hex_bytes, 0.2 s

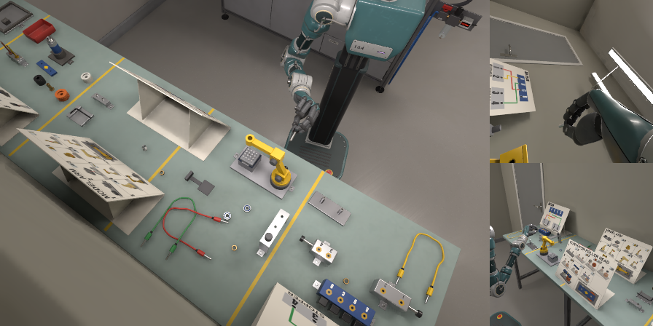R 169 798 524, -51 14 -85, 54 -71 -44, 7, tips 15 35 124, 25 55 125, 6 59 125, -10 43 56, -22 42 51. Base. Camera 1076, 0 89 45, 100 0 0

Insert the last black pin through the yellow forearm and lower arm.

91C65973479A7467F8FFF800800800800800800800800800800800800800800800800800800
